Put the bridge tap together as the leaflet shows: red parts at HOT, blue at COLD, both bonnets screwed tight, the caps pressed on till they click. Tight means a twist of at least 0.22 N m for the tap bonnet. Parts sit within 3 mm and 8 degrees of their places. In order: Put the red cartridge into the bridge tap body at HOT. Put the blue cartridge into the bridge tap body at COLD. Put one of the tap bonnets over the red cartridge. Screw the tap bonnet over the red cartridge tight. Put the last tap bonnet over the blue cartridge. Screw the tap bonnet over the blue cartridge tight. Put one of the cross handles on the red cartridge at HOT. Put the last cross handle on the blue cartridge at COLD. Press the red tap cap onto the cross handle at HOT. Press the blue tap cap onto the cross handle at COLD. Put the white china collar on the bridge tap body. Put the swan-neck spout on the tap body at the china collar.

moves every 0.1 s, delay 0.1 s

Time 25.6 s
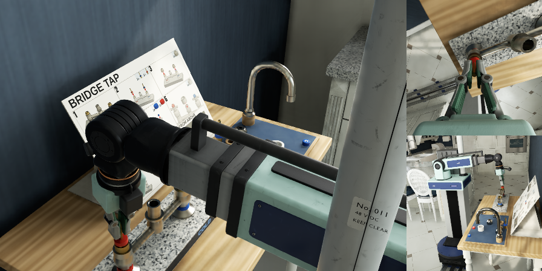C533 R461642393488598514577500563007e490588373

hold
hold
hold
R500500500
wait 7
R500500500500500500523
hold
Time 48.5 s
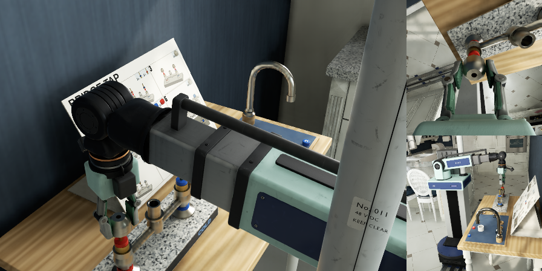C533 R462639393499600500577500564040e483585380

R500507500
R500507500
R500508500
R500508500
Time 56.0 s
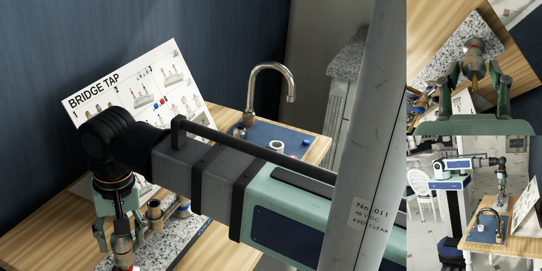C533 R461649394499600501413499450053e483593380

R500500499501421500500
R500500499501420500500
R500500499501420500500
R500500500501420499500
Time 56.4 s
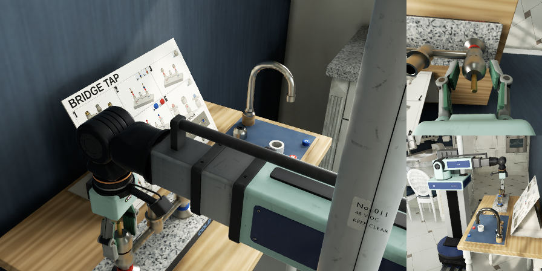C533 R461649393499600501468500405053e483593380

R500500500501421499500
R500500500501421499500
R500500499501421499500
R500500499501422499500
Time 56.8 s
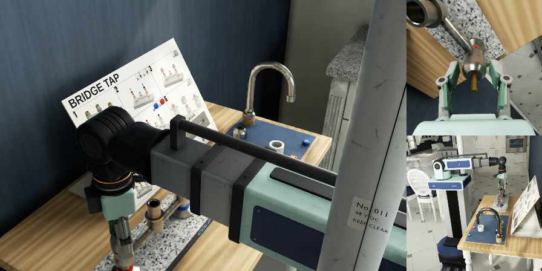C533 R461649393499600501558501418053e483593380

R500500500500439500500
R500500500500462500500
R501500500500482500500
R501500500500493500460
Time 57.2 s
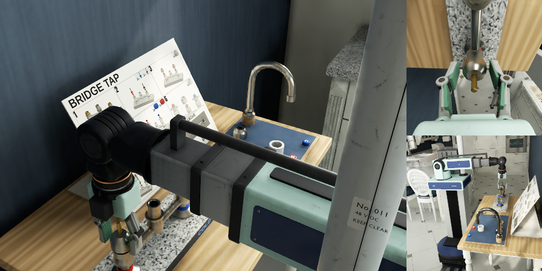C533 R461649393499600500591501458053e483593380

R500500500500498500460
R500500500500500500460
R500500500500500500460
R500501500500500500490
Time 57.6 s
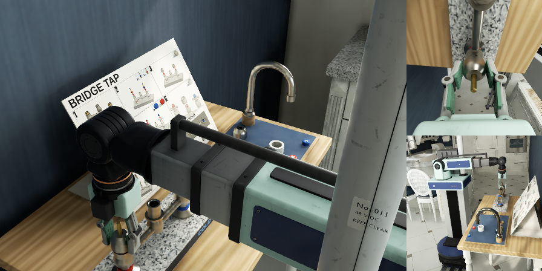C533 R461649393499600501592501460040e483593380

R500501500500500500490
R500501500500502500490
R500501500500519500500
R500501500500542500500
R500501500499562500500
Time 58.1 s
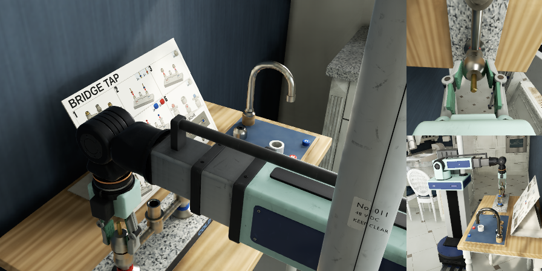C533 R461649393499600501585501447040e483593380

R500501500499573500500
R500501500499578501500
R500501500499579501500
R500501500499580501500
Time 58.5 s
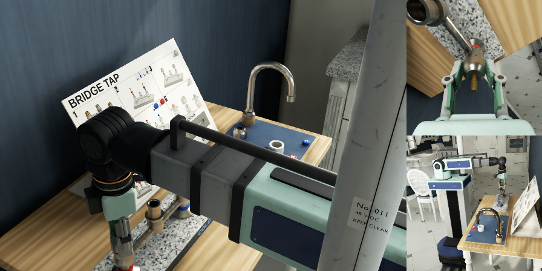C533 R461649393499600501534501406040e483593380

R500501501499580500500
R500501501499580500500
R500501500499580501500
R500501500499579501500
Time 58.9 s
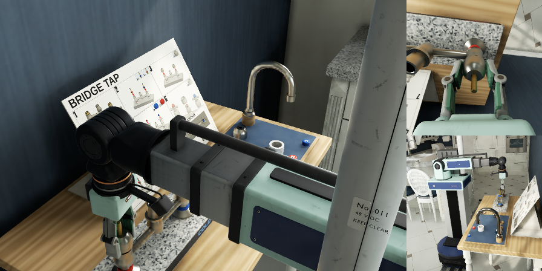C533 R461649394499600501444501417040e483593380

R500501500499579501500
R500501500498579501500
R500501500498580502500
R500501500499580502500
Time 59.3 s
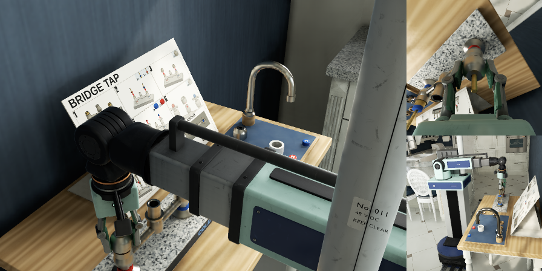C533 R461649394500600501403500476040e483593380

R500501500499580502500
R500501500499580502500
R500501500499580502500
R500501500500580501500
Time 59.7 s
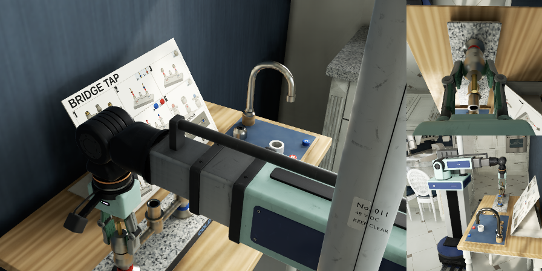C533 R462649394500600500423500564040e483593380

R500500500500580501500
R500500500500580501500
R500500500500578501500
R500500500500561501500
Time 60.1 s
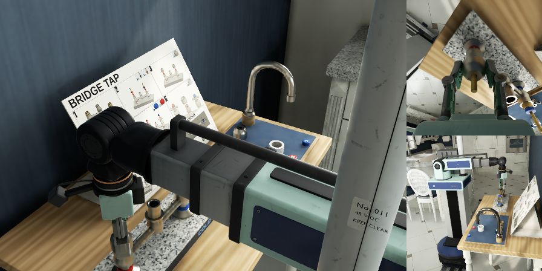C533 R462650394499600500486500599040e483593380

R500500500500538500500
R500500500500518500500
hold
hold
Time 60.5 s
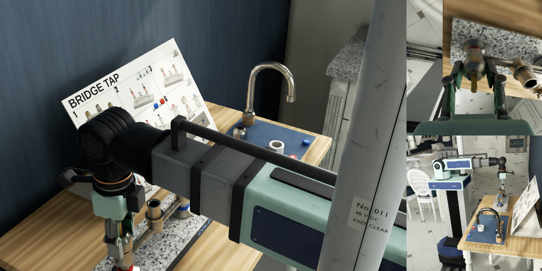C533 R462650393499600500529500596040e483593380

hold
R500500500500500500515
R500500500500500500513
hold
hold
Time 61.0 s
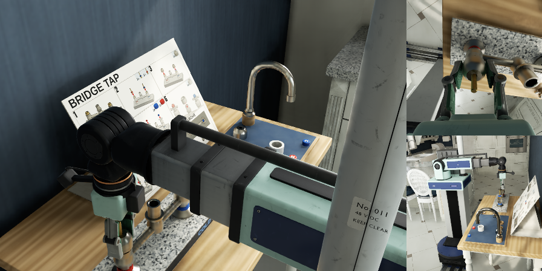C533 R462650393499600500529500596048e483593380

R500500500500498500500
R500500500500481500500
R500500500501459500500
R500500500501439500500
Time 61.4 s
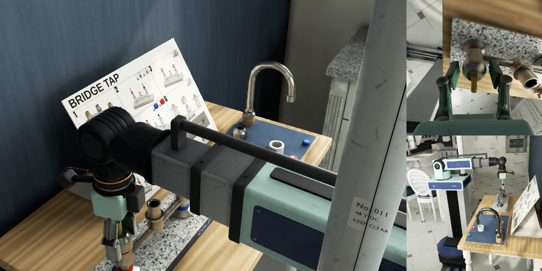C533 R462650393499600500526500597053e483593380

R500500500501427500500
R500500500501423499500
R500500501501421499500
R500500501501421499500
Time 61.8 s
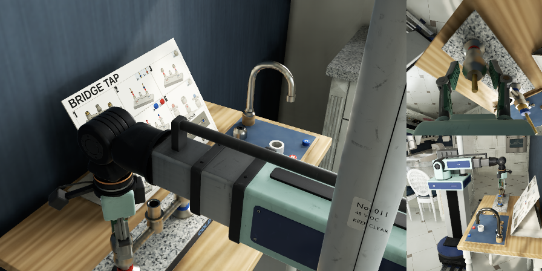C533 R462650393499600501450499587053e483593380

R500500501500420499500
R499500500500420499500
R499500500500420499500
R499500500501421500500
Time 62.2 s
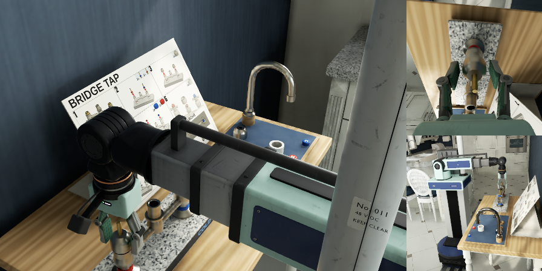C533 R462650394499600501405499531053e483593380

R500500500501421500500
R500500500501421500500
R500500500501420499500
R499500500501420499500
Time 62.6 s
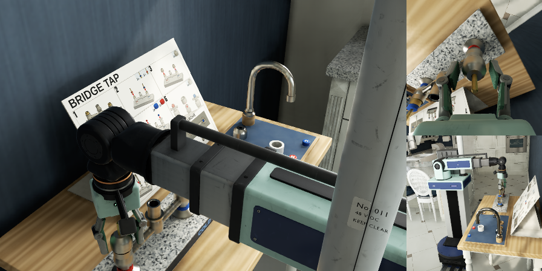C533 R461650394499600501418499442053e483593380

R500500499501420499500
R500500499500421499500
R500500499500421499500
R500500499500421500500
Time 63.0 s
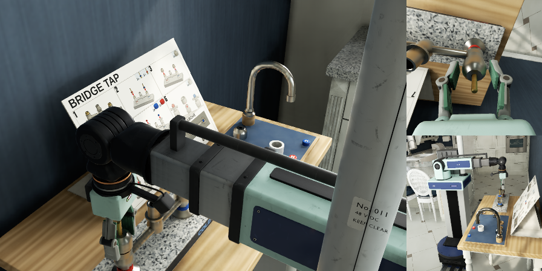C533 R461650393499600501488501401053e483593380

R500501500501420500500
R500500500501420500500
R500500500501422500500
R500500500501439500500
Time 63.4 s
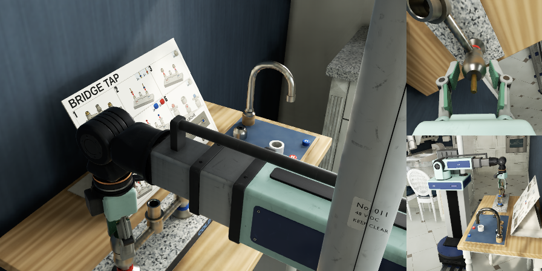C533 R461650393499600501566501425053e483593380

hold
R500500500500482500500
R500500500500494500460
R500500500500498500460
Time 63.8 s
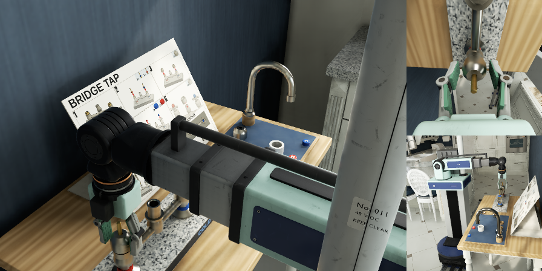C533 R461650393499600501591501459053e483593380

R500500500500500500460
R500500500500500500460
R500500500500502500490
R500500500500519500490
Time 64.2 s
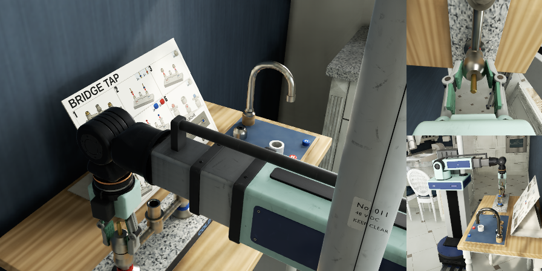C533 R461650393499600500591501459039e483593380

R500500500500541500490
R500500500500562500500
R500500500499573500500
R500500500499577501500
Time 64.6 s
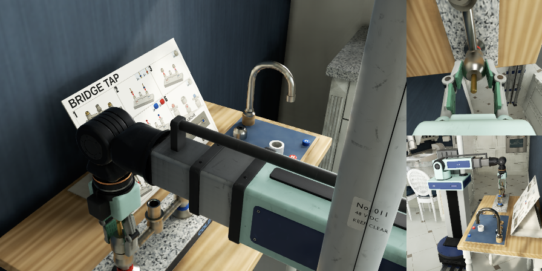C533 R461650393499600501574501433039e483593380

R500500500499579501500
R500500501499579501500
R500500501499579501500
R500500501499579501500
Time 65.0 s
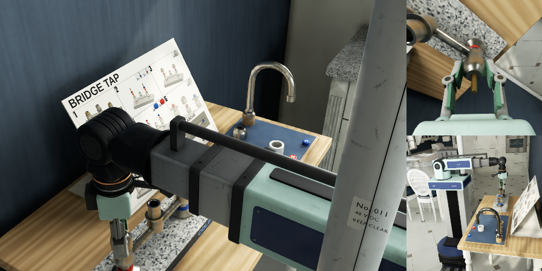C533 R461650393499600501502501400039e483593380

R500500500499580501500
R500500500499580501500
R500500500499580501500
R500500500499579502500
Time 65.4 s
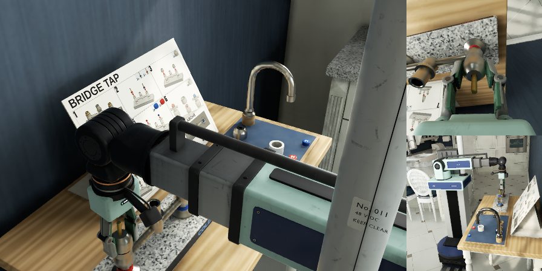C533 R461650394500600501428501431039e483593380

R500500500499579502500
R500500500499580502500
R501500500499580502500
R500501500499580502500
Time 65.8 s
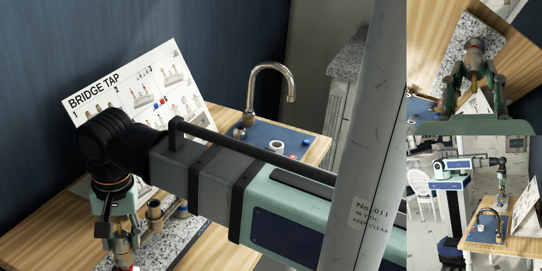C533 R461650394500600501400500507039e483593380

R500501500499579502500
R500501500500579502500
R500501500500580502500
R500501499500580501500
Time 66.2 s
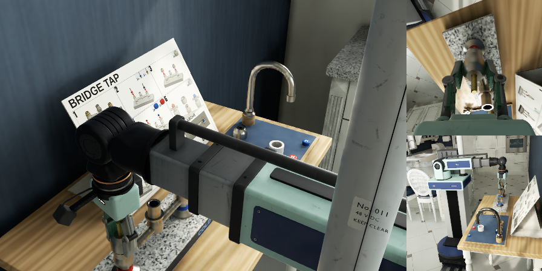C533 R462650394500600500447500585039e483594380

R500501499500578501500
R500500500500561501500
R500500500500538501500
hold
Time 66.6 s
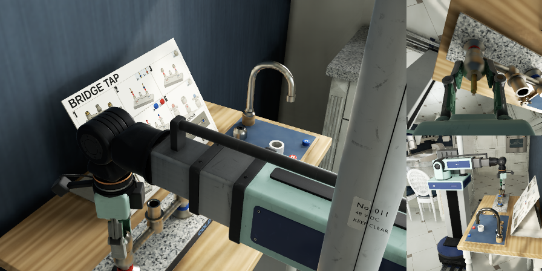C533 R462650393499600500514500599039e483594380

hold
hold
hold
R500500500500500500515
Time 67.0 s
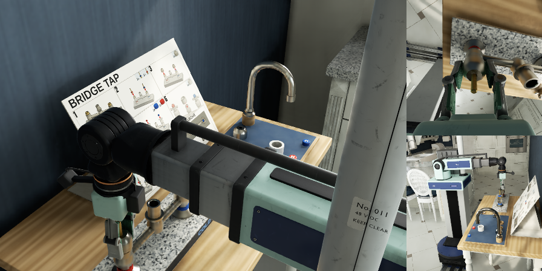C533 R462650393499600500529500596039e483594380

R500500500500500500514
hold
hold
R500500500500499500500
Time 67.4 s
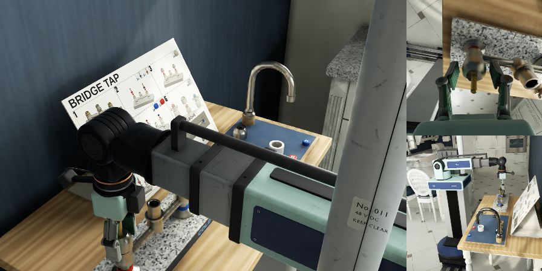C533 R462650393499600500529500596053e483594380

R500500500500482500500
R500500500501459500500
R500500500501438500500
R500500500501427500500
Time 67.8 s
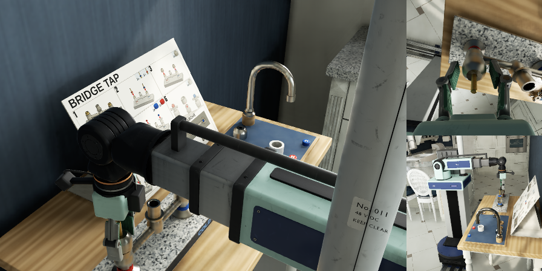C533 R462650393499600500515500599053e483594380

R500500501501423499500
R500500501501421499500
R499500501501421499500
R499500500500420499500
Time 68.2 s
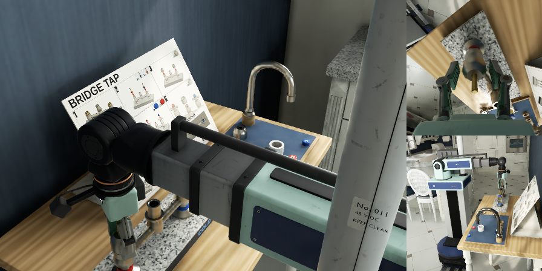C533 R462650394499600501441499581053e483594380

R499500500500421500500
R500500500500420500500
R500500500501421500500
R500500500501420500500
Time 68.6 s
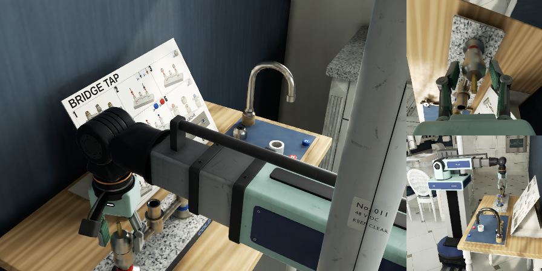C533 R461650394499600500400499501053e483594380

R499500500501421499500
R499500500501420499500
R500500500501421499500
R500500499501420500500
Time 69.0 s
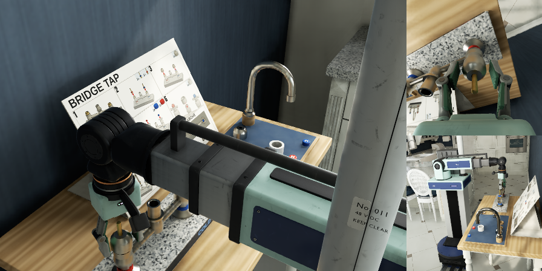C533 R461650394499600501432500426053e483594380

R500500499501421500500
R500500499501420500500
R500500500501421499500
R500500500501420499500
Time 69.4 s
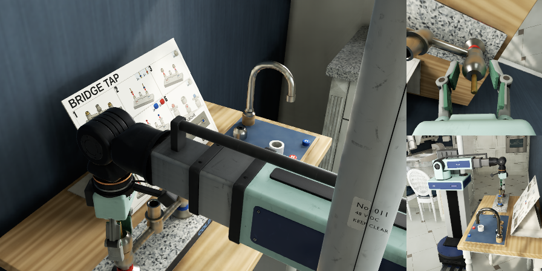C533 R461650393499600501499501400053e483594380

R500500500501421499500
R500500499501422499500
R500500499500439500500
R500500500500462500500
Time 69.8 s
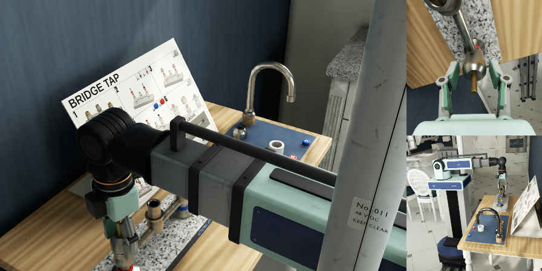C533 R461650393499600501579501439053e483594380

R500500500500482500500
R500500500500494500460
R500500500500498500460
R500500500500500500460
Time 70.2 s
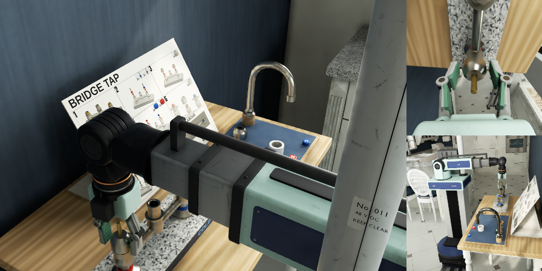C533 R461650393499600500591501459053e483594380

hold
hold
hold
hold
R500500500500500500460
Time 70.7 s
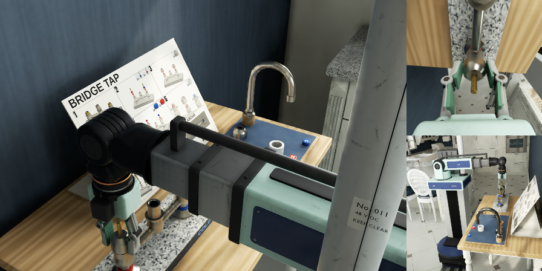C533 R461650393499600500591501459040e483594380

R500500500500501500490
R500501500500519500490
R500501500500541500490
R500501500500562500500
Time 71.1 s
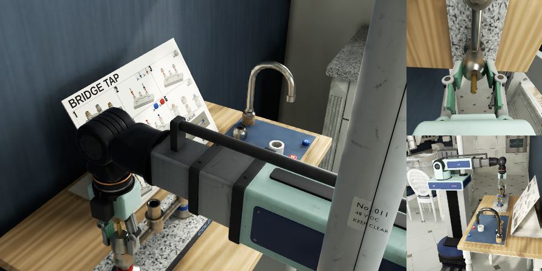C533 R461650393499600500588501452040e483594380

R500501501499573501500
R500501501499577501500
R500501501499579501500
R500501501499579500500
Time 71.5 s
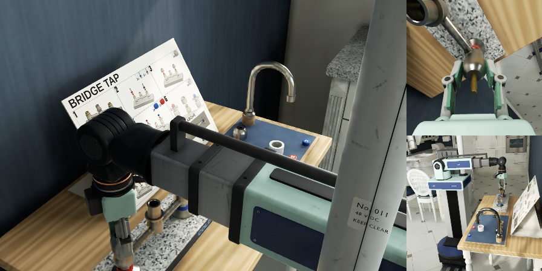C533 R461650393499600501523501403040e483594380

R500501501499580500500
R500501500499580501500
R500501500499580501500
R500501500499580501500
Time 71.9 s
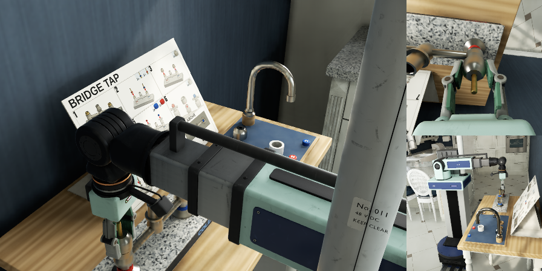C533 R461650394499600501452501412040e483594380

R500501500498580501500
R501501500498580502500
R501501500499580502500
R501501500499579502500
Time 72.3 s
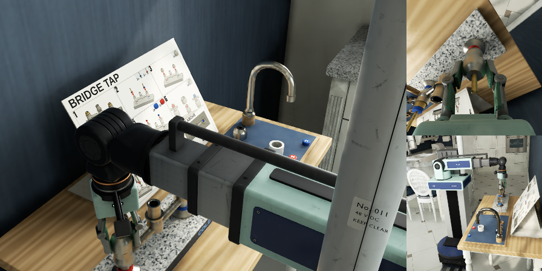C533 R461650394500600501403500477040e483594380

R500500500499579501500
R500500500499580501500
R500500499500579501500
R500500499500574501500
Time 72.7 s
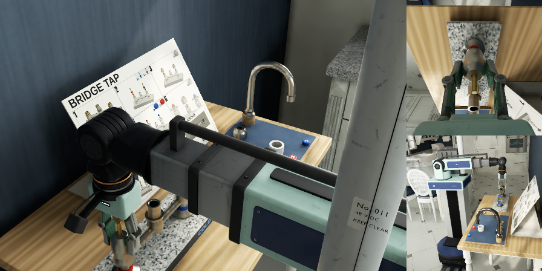C533 R462650394500600500417500556040e483594380

R500500499500566501500
R500500500500560501500
R500500500500555501500
R500500500500542501500
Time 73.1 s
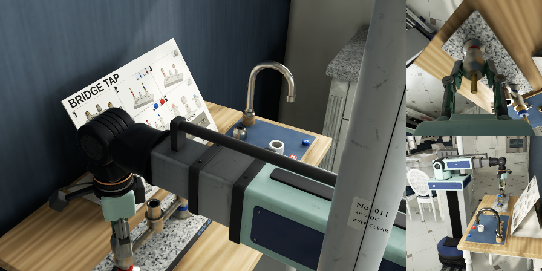C533 R462650394499600500473500596040e483594380

hold
hold
R499500500500506500500
R500500500500499500500
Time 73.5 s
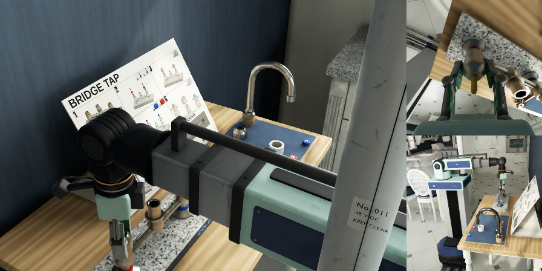C533 R462650393499600500501500600040e484594380

hold
hold
hold
hold
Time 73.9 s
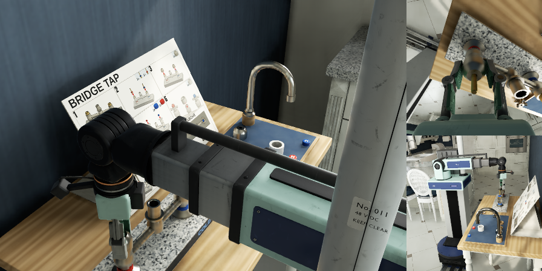C533 R462650393499600500500500600040e484594380

R500500500500499500516
hold
hold
hold
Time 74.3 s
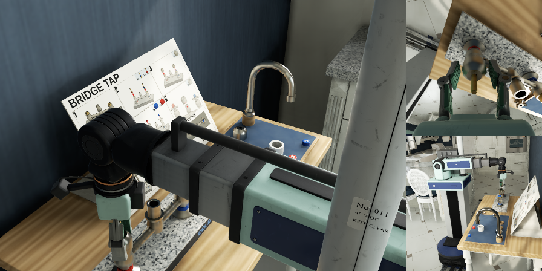C533 R462650394499600500500500600056e484594380

R500498500
R500488500
R500476500
R500461500500498500500
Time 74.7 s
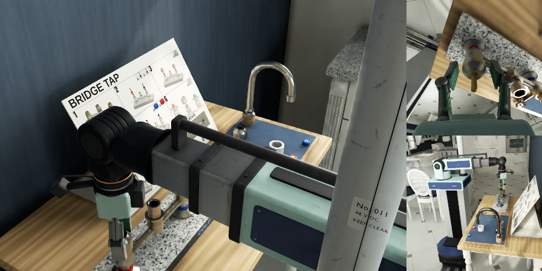C533 R462647394499600500499500600056e484592380

R501450502500496500500
R504442508500493500500
R509440517500490500500
R517449532500488500500
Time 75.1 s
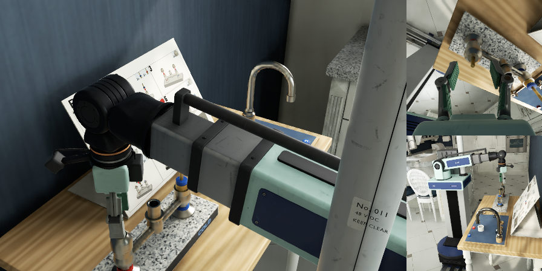C533 R463631395499600501494499600056e484578382

R524462546500487499500
R529479557500487499500
R532492563500486499500
R533500566500485499500
